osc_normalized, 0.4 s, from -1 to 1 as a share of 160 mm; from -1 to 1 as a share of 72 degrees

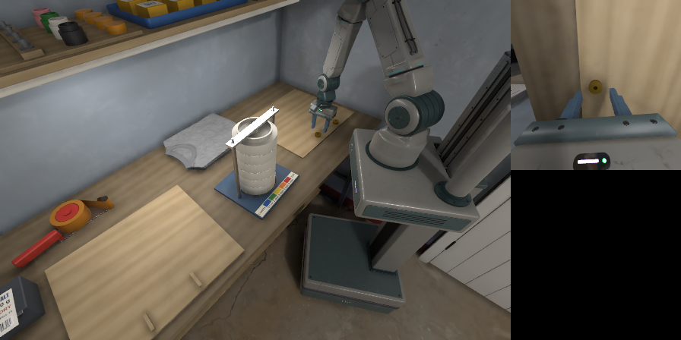R 285 -280 59, 0 1 -100, 90 -43 -1, 50. Base. Camera 368 668 736, 17 -67 -73, -98 -21 -3

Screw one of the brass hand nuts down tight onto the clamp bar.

[-0.002, 0.013, -0.063, 0.000, 0.000, 0.000, 0.08, 0.000, 0.000, 0.000]
